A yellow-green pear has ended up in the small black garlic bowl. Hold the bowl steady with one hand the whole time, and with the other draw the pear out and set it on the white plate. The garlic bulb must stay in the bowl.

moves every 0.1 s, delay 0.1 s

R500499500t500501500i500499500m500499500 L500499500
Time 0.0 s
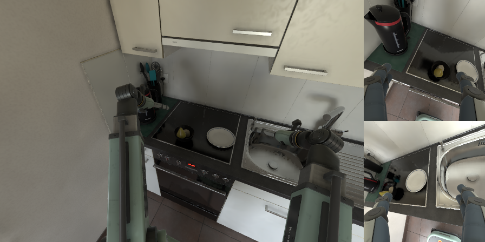C540 R594626366489568573588541475126t500425646i512574647m488574647e589592302 L460612406520572566598486486126t500575645i512426647m488426647e452579343

R494500502499499500500t500512500i500488500m500488500 L501503501501502500500
R485500506498498500500 L501508502502505499500
R471501513497497499500t500510499i500490499m500490499 L502516504504509498500
R458502518496496499500t500507499i500490499m500490499 L502523506506513496500
R447503523494495498500t500506500i500489500m500489500 L503531509508517495500
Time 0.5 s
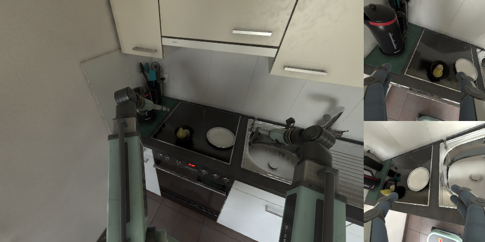C540 R588626369487570571588540476105t500438646i512560647m488560647e586591304 L461616407526570566597485479126t500575645i512426647m488426647e450582344

R440504526493494498500t500506500i500488500m500488500 L503537510510520494500
R436504528493494498500t500506500i500488500m500488500 L505540511511522494500
R435505528493493499500t500507500i500488500m500488500 L505541511511523494500
R435506528493493499500t500508500i500489500m500489500 L506541512511523494500
R436506528493493499500t500509500i500495500m500495500 L507542512511523494500
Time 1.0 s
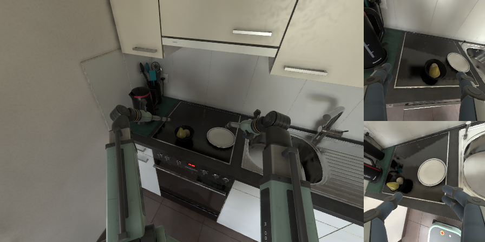C540 R561628381483577562591536481077t500448646i512542647m488542647e568589318 L463633411552557563583482447126t500575645i512426647m488426647e440600348

R436507528493494499500t500509500i500496500m500496500 L509542512511523494500
R436508528493494499500t500509500 L509542512511523494500
R436509529493493499500t500501500i500496500m500496500 L511541512511523494500
R437510529493493498500t500510499i500489499m500489499 L512540512511524494500
R437512529493493498500t500505500i500497500m500497500 L514540512511524494500
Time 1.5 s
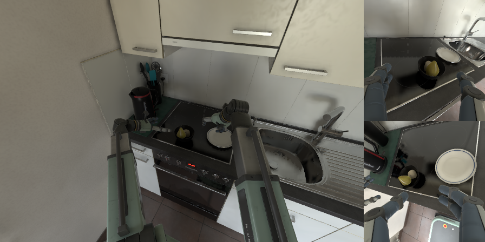C540 R536632397479584551594532487060t500458646i512536647m488536647e551588340 L471651419577541549558486420126t500575645i512426647m488426647e434623364

R438514529493493498500t500513498i500494499m500494499 L516539512511523494500
R443517529494494499500t500498500i500506500m500506500 L518535511510521495500
R449521527494494499500 L518529509509519496500
R462521522495495499500 L517521507507515497500
R475519516496496500500 L513515504505511497500
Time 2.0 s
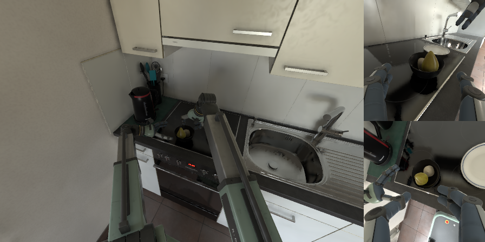C540 R510640409477589539596528493055t500463645i512535646m488535646e530590359 L478667423592528526528497404126t500575645i512426647m488426647e430643383

R488513509498498500500 L509507502503507498500
L505503500
hold
hold
hold
hold
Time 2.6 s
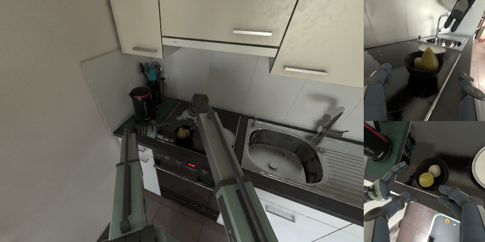C540 R505645413476590536596527495058t500462645i512537646m488537646e524594366 L481670424595525519520500402126t500575645i512426647m488426647e431649389

hold
R501498499 L501498500
L501497500
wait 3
R501501500t500499500i500502500m500502500 L506502501
R501503502 L511506502500501500500
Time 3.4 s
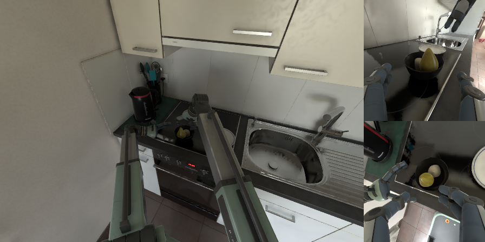C540 R505645413476590537596527495058t500462645i512537646m488537646e524594366 L481669424595525519520500402126t500575645i512426647m488426647e431648389

R500507504500501500500 L520512505500503500500
R500511506 L526516507501505500500
R499515507500502500500 L532519508501505500500
R498517508499502500500 L534518508500504501500
R497517507499502500500 L531515506
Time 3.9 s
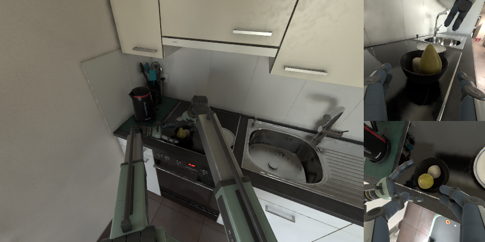C540 R505649415477590537596527493060t500461645i512538646m488538646e524597368 L490675427596524515515500401126t500575645i512426647m488426647e437653394

R498515506500502500500 L525510504
R498511505 L519507503
R499507503500501500500 L515504502t500495500i500506500m500506500
L510502501t500488500i500512500m500512500
L506500500t500488500i500512500m500512500
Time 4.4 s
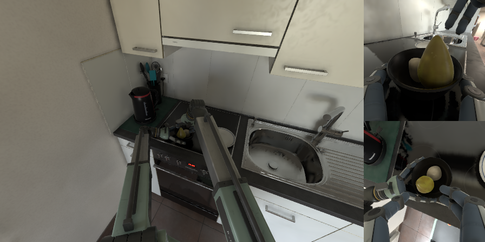C540 R504655417478590537596527491060t500461645i512538646m488538646e522603371 L500680429596525513513500401126t500574646i512428647m488428647e446657397

Lt500490500i500511500m500511500
Lt500501501i500501501m500499500
Lt500500502i500504502m500499501
Lt500495503i500508503m500502502
Lt500493502m500504501
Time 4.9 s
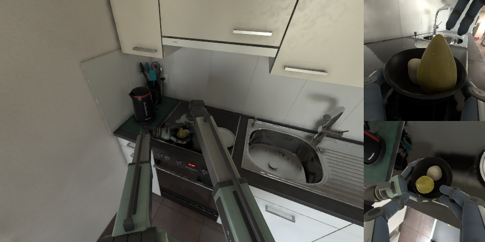C540 R504656417478590536596527490060t500461645i512538646m488538646e522603371 L502680429596525513513500401114t500567646i512434646m488438647e448658397

R500500500 Lt500491501i500510501m500506500
R499505502
R498512504501499500500 Li500510501
R495521508502497500500
R493528511502495499500
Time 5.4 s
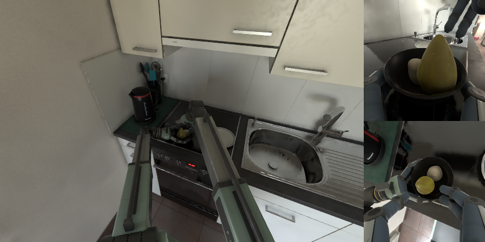C540 R503657418478590537596527491060t500461645i512538646m488538646e522604371 L502680429596525513513500401110t500565646i512435646m488441647e448658397

R493530512
R494525510
R496519507501500500500
R497514505t500506500i500494500m500494500
R498509503t500512500i500488500m500488500
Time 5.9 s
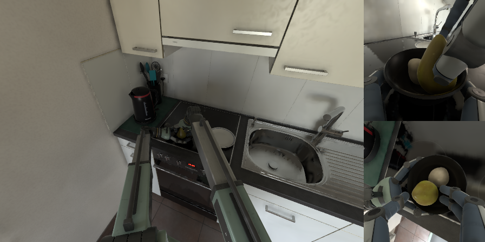C540 R500669423477590537596526495060t500461645i512538646m488538646e519614376 L502681429596525513513500401110t500566646i512435646m488441647e448658397

Rt500512500i500488500m500488500
R500500500t500512500i500488500m500501500
Rt500499500i500489500
Rt500505498i500498499m500494499
Rt500511496i500493497m500489498
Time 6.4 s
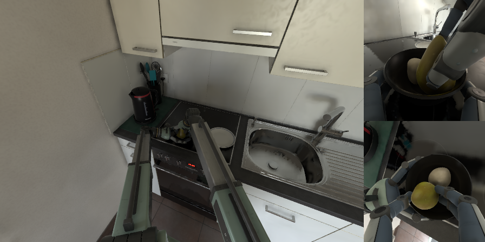C540 R500671424477590538596526495044t500470646i512528647m488536647e519617376 L502681429596525513513500401110t500565646i512435646m488441647e447658397

Rt500517495i500491497m500486498
Rm500487498
Ri500490498m500487498
Ri500489497
hold
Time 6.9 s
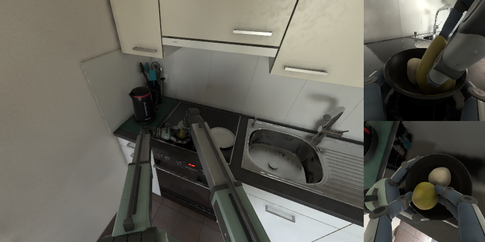C540 R500672424477590538596526495041t500472645i512527646m488533647e519617376 L502680429596525513513500401110t500565646i512435646m488441647e448658397

R501498500
R501494500
R501489500
R501481499
R502474499
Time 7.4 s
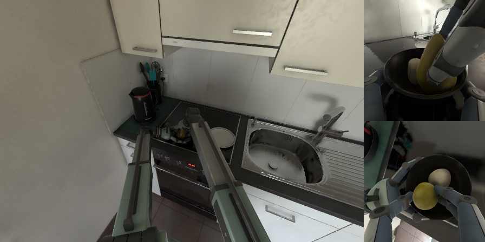C540 R500670424477590538596526495040t500472645i512526646m488533647e519616376 L502680429596525513513500401110t500565646i512435646m488441647e448658397

R505468499
R507466500
R508471500
R507479499
R505489499i500491498m500486497
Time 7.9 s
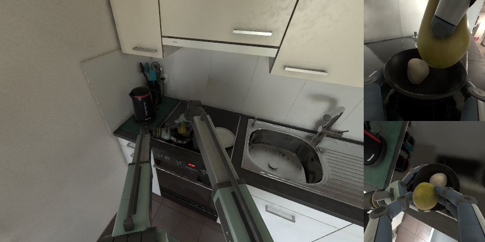C540 R502658424477590538596526495040t500472645i512526646m488533647e520605377 L502680429596525513513500401110t500565646i512435646m488441647e448658397

hold
hold
hold
R510497499
R522497500501502500500
R539496501501504500500
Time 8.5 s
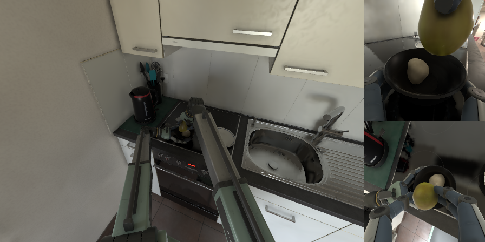C540 R503656424477590538596526495040t500472645i512526646m488533647e522603376 L502681429596525513513500401110t500565646i512435646m488441647e448658397

R550497501502506500500
R558498501502508499500
R561500501503510499500
R562502501503511499500 Lt500493501i500511502m500504501
R562505501503511499500
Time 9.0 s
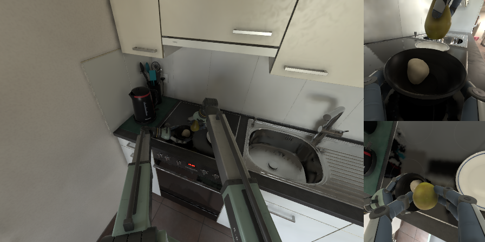C540 R524655425482589542596526487040t500472645i512526646m488533647e537603374 L502681429596525513513500401110t500565646i512435646m488441647e447658397

R561508501503511499500
R560512501503510499500
R558518501503509499500
R554523501502508499500
R545528500502506499500
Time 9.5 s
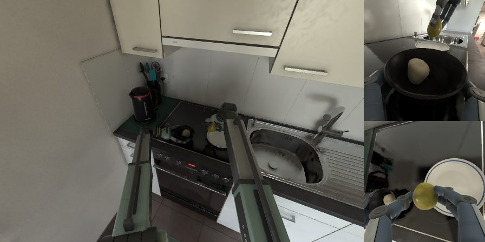C540 R551660426490587548593526473040t500472645i512526646m488533647e556609371 L502681429596525513513500401110t500566646i512436646m488442648e447658397

R535530500
R523527500
R514523500500501500500
R506516500
R502513499
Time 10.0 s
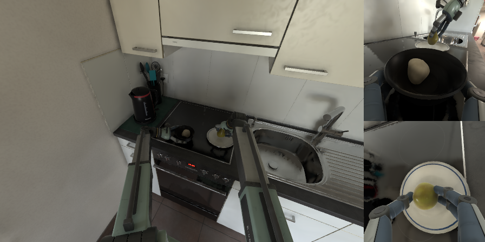C540 R563673423493586550591526468040t500472645i512526646m488533647e564619367 L499680426596525512513500401110t500566646i512436646m488442648e444658394

hold
R501502499
hold
hold
R500499499t500507498i500496499m500493498
R500498499t500501500i500500501m500500501
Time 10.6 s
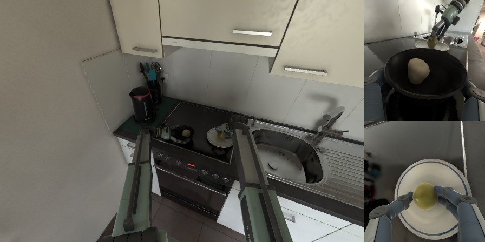C540 R566676426493586550591526468040t500472645i512526646m488533647e567623371 L502681429596525513513500401110t500566646i512436646m488442648e447658397

Rt500498500i500502500m500502500
R500497500t500496500i500504500m500504500
Rt500488500i500513500m500510499
R500497500t500477500i500523500m500520499
Rt500481500m500514500
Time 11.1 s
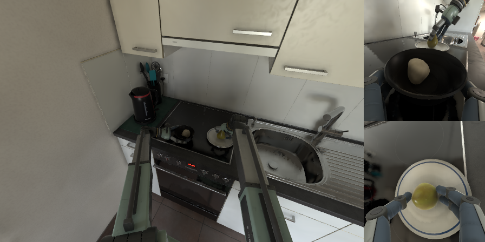C540 R566676426493586550591526468057t500463645i512534647m488541647e567622371 L502681429596525513513500401110t500566646i512436646m488442648e447658397

R501496499t500489500i500512500m500506500 Lt500494501i500507501m500502500
R501492498t500497500 Lt500498500i500502500m500501500
R501486498 L499499499t500501500i500499500m500499500
R501477496 L498499499t500503500i500497500m500497500
R501469494 L497498499t500505500i500495500m500495500
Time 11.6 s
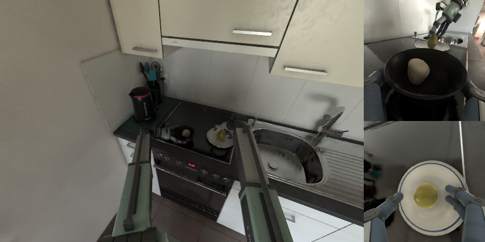C540 R566673426493586550591526468085t500448645i512550647m488551647e567620371 L502681429596525513513500401113t500568645i512434646m488441648e447658397

R502459490 L491496498t500506501i500492500m500489500
R502453486 L483494497t500506500m500488499
R503451482 L471489495t500503500m500491499
R503453480 L462484494i500500501
R503462482 L455477493
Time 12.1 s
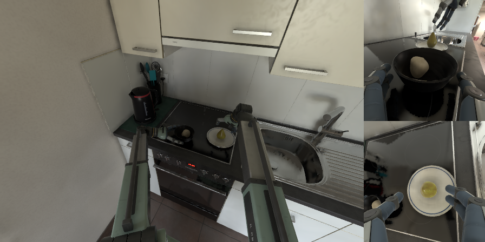C540 R564654417494586550591526467085t500448645i512550647m488551647e564606363 L492678425596525512513500401126t500575645i512426646m488427647e440656394

R502472486 L453473493
R501484492 L460475494
L471480496
L485488498
hold
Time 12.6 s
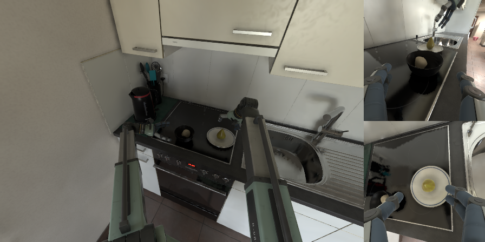C540 R568645416493586550591526468085t500448645i512550647m488551647e568596361 L477669425596525513514500401126t500575645i512426647m488426647e427648394

hold
hold
hold
hold
hold
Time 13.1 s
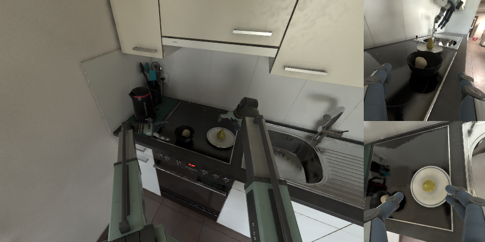C540 R568645416493586550591526468085t500448645i512550647m488551647e568596361 L476668425596525513513500401126t500575645i512426647m488426647e426647394

hold
hold
hold
hold
hold
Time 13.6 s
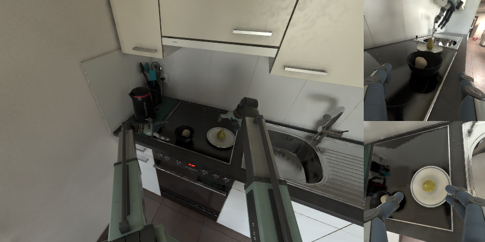C540 R568645416493586550591526468085t500448645i512550647m488551647e568596361 L476668425596525513513500401126t500575645i512426647m488426647e426647394

done
